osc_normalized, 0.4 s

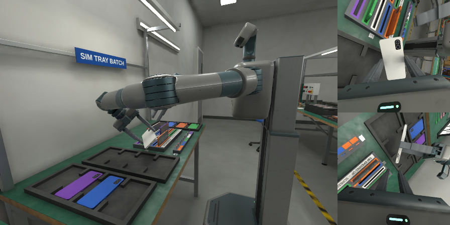R 541 228 1001, 40 41 -82, 57 59 57, 30. L 531 354 934, -53 -44 -72, -61 -39 69, 75. Base. Camera 152 997 1193, 37 -91 -19, -93 -37 -2

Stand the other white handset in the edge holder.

[0.000, 0.000, 0.000, 0.000, 0.000, 0.000, 0.53, 0.076, -0.285, 0.082, -0.081, 0.191, 0.145, -0.01, 0.000, 0.000, 0.000]
